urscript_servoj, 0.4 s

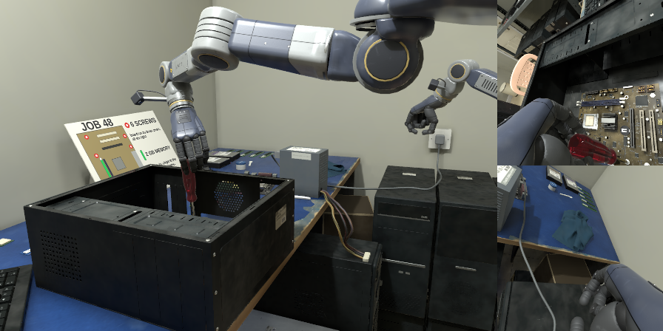R joints 69 60 -66 96 58 -77 4, 524 -340 192, 0 0 -100, 99 17 0, 8, tips 18 31 106, 18 63 108, 7 43 74, -10 40 66, -22 39 60. L joints 45 97 -115 41 110 -111 159, 484 456 185, 8 -15 -98, 98 -18 11, 22, tips 14 -30 124, 20 -69 125, 3 -65 125, -13 -62 121, -28 -65 109. Torso joints 663. Base. Camera -439 681 411, 90 -38 -24, -39 -92 -2
servoj([1.2084, 1.0559, -1.1468, 1.6796, 1.0095, -1.3486, 0.0691]) # right
rq_move(235) # right
set_thumb([0.018, 0.031, 0.106]) # right
set_index([0.018, 0.063, 0.108]) # right
set_middle([0.007, 0.043, 0.074]) # right
set_ring([-0.010, 0.040, 0.066]) # right
set_little([-0.022, 0.039, 0.060]) # right
servoj([0.7805, 1.6913, -2.0082, 0.7115, 1.9272, -1.9317, 2.7666]) # left
rq_move(196) # left
set_thumb([0.014, -0.030, 0.124]) # left
set_index([0.020, -0.069, 0.125]) # left
set_middle([0.003, -0.065, 0.125]) # left
set_ring([-0.013, -0.062, 0.121]) # left
set_little([-0.028, -0.065, 0.109]) # left
set_torso([0.663])
set_base([0.000, 0.000, 0.0000])

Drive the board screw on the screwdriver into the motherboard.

servoj([1.2062, 1.0579, -1.1459, 1.6790, 1.0099, -1.3499, 0.0708]) # right
set_index([0.017, 0.064, 0.108]) # right
set_middle([0.006, 0.043, 0.073]) # right
set_ring([-0.010, 0.040, 0.065]) # right
set_little([-0.021, 0.039, 0.059]) # right
servoj([0.9092, 1.7494, -1.9265, 1.1498, 1.5854, -1.7464, 2.4271]) # left
rq_move(235) # left
set_thumb([0.019, -0.065, 0.108]) # left
set_index([0.020, -0.041, 0.114]) # left
set_middle([0.005, -0.054, 0.120]) # left
set_ring([-0.013, -0.063, 0.121]) # left
set_little([-0.028, -0.066, 0.109]) # left
set_base([0.000, 0.000, -0.0002])
